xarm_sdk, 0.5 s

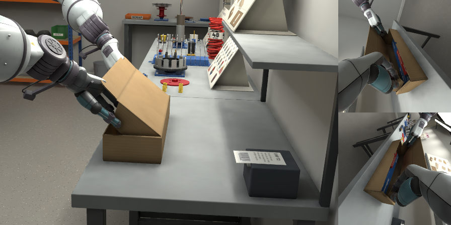R 674 -203 851, 69 -15 -71, 21 98 -1, 0, tips 21 49 152, 29 65 153, 6 67 152. L 676 198 857, 70 13 -70, -17 99 1, 0, tips 22 -48 152, 32 -65 153, 7 -64 153. Base. Camera 848 -1325 1221, -3 96 -29, 100 4 4
right.set_servo_cartesian([673.5, -202.5, 851.5, -179.2, 44.7, 168.7])
right.set_gripper_position(0)
right.move_thumb(21.1, 48.5, 151.8)
right.move_index(29.2, 65.0, 153.4)
right.move_middle(5.9, 67.5, 152.3)
left.set_servo_cartesian([675.7, 197.8, 857.5, 179.4, 45.4, -170.6])
left.set_gripper_position(0)
left.move_thumb(21.8, -47.9, 152.3)
left.move_index(32.3, -65.5, 152.7)
left.move_middle(7.1, -64.3, 153.3)
base.move(0.0, 0.0, 0.0)

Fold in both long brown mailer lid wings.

right.set_servo_cartesian([672.3, -204.9, 833.5, -179.2, 47.5, 168.2])
right.move_thumb(26.8, 80.8, 136.7)
right.move_index(28.8, 44.3, 143.2)
right.move_middle(6.6, 56.3, 147.4)
left.set_servo_cartesian([675.2, 199.2, 837.7, 179.5, 48.1, -170.3])
left.move_thumb(24.8, -82.9, 135.3)
left.move_index(28.9, -48.2, 144.6)
left.move_middle(7.3, -51.7, 147.6)
base.move(0.1, 0.0, 0.0)
